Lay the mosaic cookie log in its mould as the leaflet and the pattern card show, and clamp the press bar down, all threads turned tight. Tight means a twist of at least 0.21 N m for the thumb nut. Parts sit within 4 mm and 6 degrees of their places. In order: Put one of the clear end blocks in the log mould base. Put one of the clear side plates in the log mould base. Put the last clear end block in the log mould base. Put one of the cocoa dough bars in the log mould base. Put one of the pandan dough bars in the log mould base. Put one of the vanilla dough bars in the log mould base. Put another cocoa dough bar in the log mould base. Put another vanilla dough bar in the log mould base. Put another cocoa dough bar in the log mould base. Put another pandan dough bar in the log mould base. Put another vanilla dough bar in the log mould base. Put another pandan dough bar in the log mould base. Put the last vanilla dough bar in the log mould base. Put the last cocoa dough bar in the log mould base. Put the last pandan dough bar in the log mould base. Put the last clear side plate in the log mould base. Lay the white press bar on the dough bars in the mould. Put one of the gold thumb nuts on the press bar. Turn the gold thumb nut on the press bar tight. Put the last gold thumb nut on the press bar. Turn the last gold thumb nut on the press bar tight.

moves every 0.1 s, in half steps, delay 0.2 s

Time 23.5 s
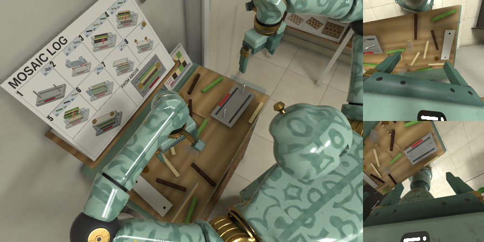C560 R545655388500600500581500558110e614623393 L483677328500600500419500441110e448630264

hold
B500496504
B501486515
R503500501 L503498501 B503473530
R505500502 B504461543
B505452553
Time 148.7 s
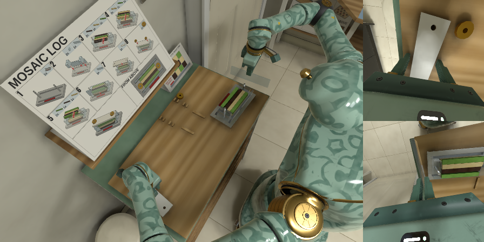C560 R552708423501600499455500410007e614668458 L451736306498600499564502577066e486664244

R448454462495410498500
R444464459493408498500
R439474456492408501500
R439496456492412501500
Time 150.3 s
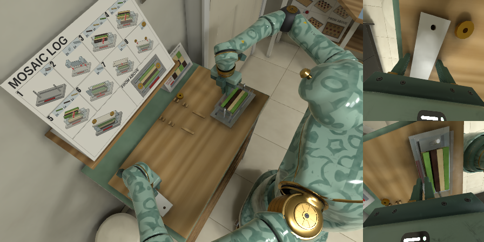C560 R527719405508600495580490440007e583666449 L451736306498600499564502577066e486664244

L500486500
L503472501
L508456504502502499500
L517446513503506497500
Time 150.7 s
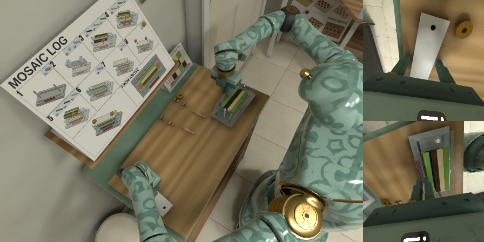C560 R527719405508600494579490440007e583667449 L451734307498600499564502577066e486663244

L547450534507516495500
L577460559512526491500
L591470569515534490500
L592478570517538489500
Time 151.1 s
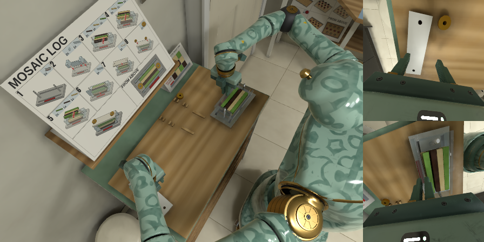C560 R527719405508600494579490440007e583667449 L458725312501600503570497571066e487660243

L592482570520540490500
L591482569523540492500e492494520
L591484569525542493500e491498522
L591484569525544493500
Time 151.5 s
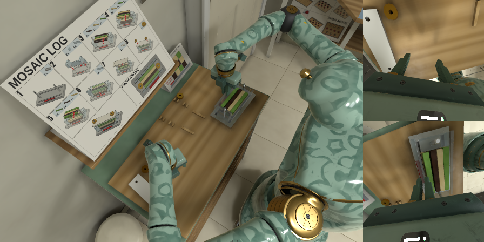C560 R527719405508600494579490440007e583667449 L478720326510598514586484548066e485660246

L590486569528544494500
L590486569530542495500
L590486569533542498500
L590488569534542500500
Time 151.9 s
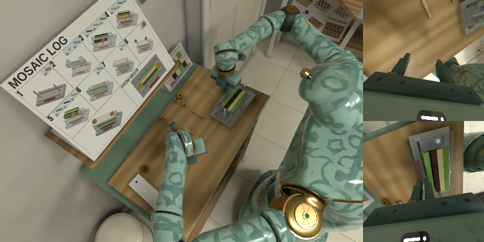C560 R527719405508600494579490440007e583667449 L497717341520594527596475516066e483660252

L589490567534542500500
L591490569532540501500e486514554
L591492569533536503500e489512562
L592492570534534505500
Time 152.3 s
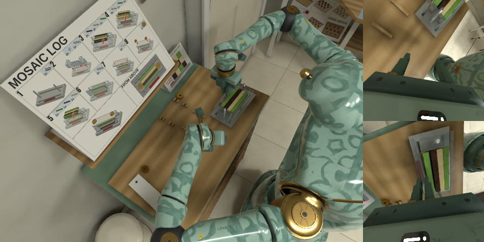C560 R527719405508600495579490440007e583667449 L518715357531586541594477476066e479664264

L592496570534532505500
L594500570534530505500
L591506569532526505500
L586512564527522505500
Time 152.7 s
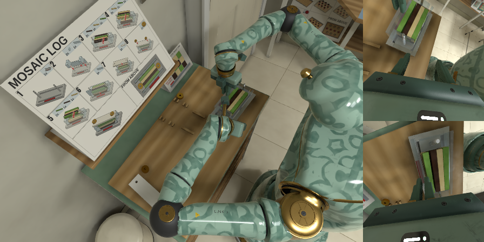C560 R527719405508600495579490440007e583666449 L535714369538578550587487453066e478666276

L571524553518514504500
L552534536511508502500
L528536519e507526531
L511532507
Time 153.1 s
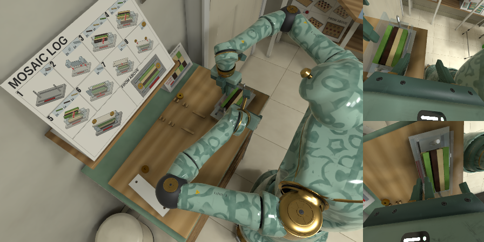C560 R527719405508600494579490440007e583666449 L551718382543571556580499440066e480673294

L503520501
hold
hold
hold
